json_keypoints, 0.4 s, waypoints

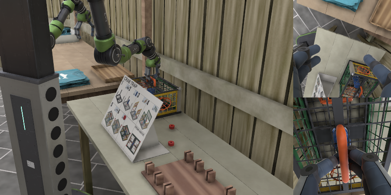R 565 -236 956, -2 8 -100, -83 55 6, 0, tips 0 -1 142, 12 -2 144, -12 -1 144. L 555 231 1183, 0 0 -100, 94 -34 0, 79, tips 0 49 146, 12 -48 147, -12 -48 147. Base. Camera -1006 -1081 1582, 81 45 -38, 49 -87 0
{"right": {"points": [567.4, -245.0, 1075.6, 572.9, -241.1, 955.4, 556.2, -230.2, 956.6], "thumb": [0.0, -1.1, 141.6], "index": [11.5, -1.8, 144.3], "middle": [-11.5, -0.7, 144.3]}, "left": {"points": [554.3, 230.8, 1303.3, 601.2, 213.5, 1183.4, 507.9, 247.8, 1183.2], "thumb": [0.0, 48.9, 145.8], "index": [11.5, -47.5, 146.6], "middle": [-11.5, -47.6, 146.8]}, "base": [0.0, 0.0, 0.000]}

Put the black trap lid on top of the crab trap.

{"right": {"points": [567.3, -244.7, 1072.3, 573.0, -240.9, 952.0, 556.3, -229.9, 953.3], "thumb": [0.0, 0.4, 141.3], "index": [11.5, -3.7, 144.0], "middle": [-11.5, -2.4, 143.9]}, "left": {"points": [554.3, 230.9, 1303.3, 601.2, 213.7, 1183.3, 507.6, 248.0, 1183.2], "thumb": [0.0, 49.1, 145.8], "index": [11.5, -47.8, 146.6], "middle": [-11.5, -48.0, 146.8]}}
